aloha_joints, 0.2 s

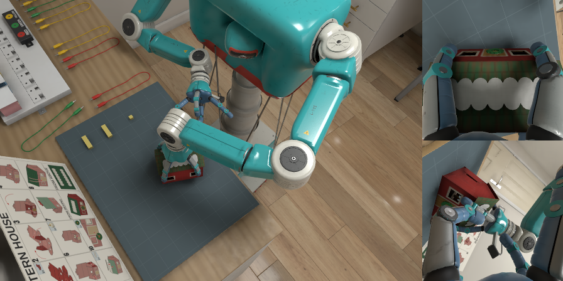R joints 33 24 -83 126 -46 -57 84, 325 65 118, 72 69 -4, 13 -7 99, 34, tips 0 -24 111, 96 0 109, 0 24 112, -96 0 108. L joints 75 37 -75 96 82 -83 85, 442 103 64, -2 -3 -100, -98 -21 3, 126, tips 0 73 122, 70 0 124, 0 -71 123, -70 0 124. Torso joints 467. Base. Camera 707 453 1017, -35 -31 -88, -71 70 4
[1.308, 0.647, -1.300, 1.679, 1.440, -1.455, 1.487, 1.00, 0.000, 0.073, 0.122, 0.070, 0.000, 0.124, 0.000, -0.071, 0.123, -0.070, 0.000, 0.124, 0.580, 0.427, -1.444, 2.194, -0.800, -1.003, 1.468, 0.27, 0.000, -0.024, 0.111, 0.096, 0.000, 0.109, 0.000, 0.024, 0.112, -0.096, 0.000, 0.108, 0.467, 0.000, 0.000, 0.000]

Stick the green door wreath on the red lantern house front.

[1.305, 0.647, -1.301, 1.675, 1.444, -1.455, 1.483, 1.00, 0.000, 0.076, 0.121, 0.073, 0.000, 0.123, 0.000, -0.074, 0.122, -0.073, 0.000, 0.123, 0.581, 0.427, -1.444, 2.194, -0.800, -1.003, 1.468, 0.27, 0.000, -0.025, 0.111, 0.097, 0.000, 0.108, 0.000, 0.024, 0.111, -0.097, 0.000, 0.108, 0.467, 0.000, 0.000, 0.000]
